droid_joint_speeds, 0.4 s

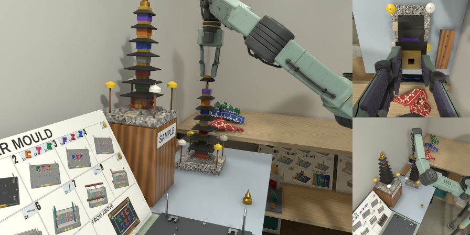R joints -44 119 72 83 62 109 32, 717 -38 350, 0 -1 -100, 99 17 0, 27. Torso joints 608. Base. Camera 300 1048 427, 43 -88 -21, -89 -45 5

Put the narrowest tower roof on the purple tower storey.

[-0.04, -0.07, 0.03, 0.13, 0.04, -0.09, -0.04, 0.85, 0.000, 0.000, 0.000, 0.000]
